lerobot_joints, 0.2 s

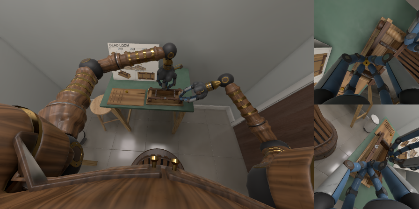R joints 69 49 -86 113 94 -78 35, 572 -118 99, -5 76 -64, 100 7 0, 5, tips 0 -13 178, 11 0 179, 0 12 178, -10 0 177. L joints 26 75 -86 101 76 -96 152, 648 9 114, 0 0 -100, -21 -98 0, 20, tips 0 20 178, 20 0 178, 0 -20 178, -19 0 178. Torso joints 296. Base. Camera 105 7 726, 52 6 -85, 12 -99 0
{"right_j1.pos": 69.2, "right_j2.pos": 49.4, "right_j3.pos": -86.4, "right_j4.pos": 113.0, "right_j5.pos": 93.5, "right_j6.pos": -78.3, "right_j7.pos": 34.6, "right_grip.pos": 3, "right_thumb_x.pos": 0.0, "right_thumb_y.pos": -12.7, "right_thumb_z.pos": 178.5, "right_index_x.pos": 11.4, "right_index_y.pos": -0.2, "right_index_z.pos": 178.5, "right_middle_x.pos": 0.3, "right_middle_y.pos": 11.8, "right_middle_z.pos": 178.5, "right_ring_x.pos": -10.2, "right_ring_y.pos": -0.3, "right_ring_z.pos": 177.3, "left_j1.pos": 25.8, "left_j2.pos": 75.4, "left_j3.pos": -86.3, "left_j4.pos": 100.6, "left_j5.pos": 76.0, "left_j6.pos": -96.3, "left_j7.pos": 151.6, "left_grip.pos": 10, "left_thumb_x.pos": 0.0, "left_thumb_y.pos": 19.6, "left_thumb_z.pos": 178.0, "left_index_x.pos": 20.0, "left_index_y.pos": 0.0, "left_index_z.pos": 178.2, "left_middle_x.pos": -0.1, "left_middle_y.pos": -19.8, "left_middle_z.pos": 177.8, "left_ring_x.pos": -18.9, "left_ring_y.pos": 0.2, "left_ring_z.pos": 177.9, "t1.pos": 296.5, "forward.pos": 0.0, "left.pos": 0.0, "turn_left.pos": 0.0}

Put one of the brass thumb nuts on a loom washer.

{"right_j1.pos": 69.1, "right_j2.pos": 49.2, "right_j3.pos": -86.5, "right_j4.pos": 112.9, "right_j5.pos": 93.5, "right_j6.pos": -78.3, "right_j7.pos": 34.5, "right_grip.pos": 0, "right_thumb_x.pos": 0.0, "right_thumb_y.pos": -10.5, "right_thumb_z.pos": 177.4, "right_index_x.pos": 7.4, "right_index_y.pos": -0.2, "right_index_z.pos": 176.5, "right_middle_x.pos": -0.2, "right_middle_y.pos": 7.6, "right_middle_z.pos": 176.4, "right_ring_x.pos": -8.8, "right_ring_y.pos": -0.2, "right_ring_z.pos": 176.1, "left_j1.pos": 25.8, "left_j2.pos": 75.0, "left_j3.pos": -86.5, "left_j4.pos": 100.5, "left_j5.pos": 75.6, "left_j6.pos": -96.1, "left_j7.pos": 151.5, "left_grip.pos": 3, "left_thumb_x.pos": 0.0, "left_thumb_y.pos": 12.9, "left_thumb_z.pos": 175.2, "left_index_x.pos": 9.2, "left_index_y.pos": -0.8, "left_index_z.pos": 173.1, "left_middle_x.pos": -0.2, "left_middle_y.pos": -9.9, "left_middle_z.pos": 172.9, "left_ring_x.pos": -7.9, "left_ring_y.pos": -0.4, "left_ring_z.pos": 171.9, "t1.pos": 296.3, "forward.pos": 0.1, "left.pos": 0.0, "turn_left.pos": 0.0}
